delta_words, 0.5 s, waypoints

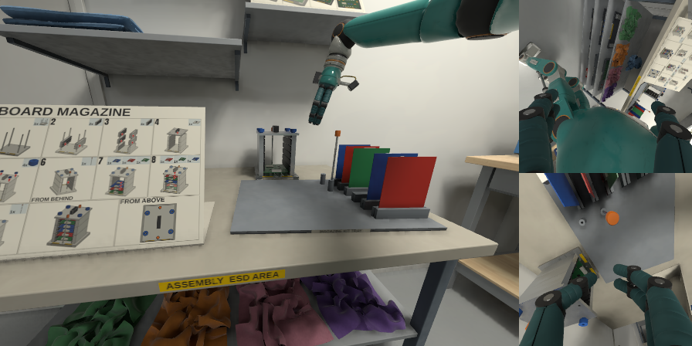R 181 -13 586, -26 96 3, -32 -6 -95, 23, tips 0 -21 145, 12 19 147, -12 19 147. L -242 145 -363, 21 58 79, -25 -75 62, 126, tips 0 75 145, 12 -74 147, -12 -74 147. Base. Head -46 16. Camera 229, 0 28 96, 100 0 0

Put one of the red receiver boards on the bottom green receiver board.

R right 3 down 1 near 1 tipaway 0 open 1t500500501i500500500m500500500 L right 3 up 1 tipaway 0 B451436501 E501500
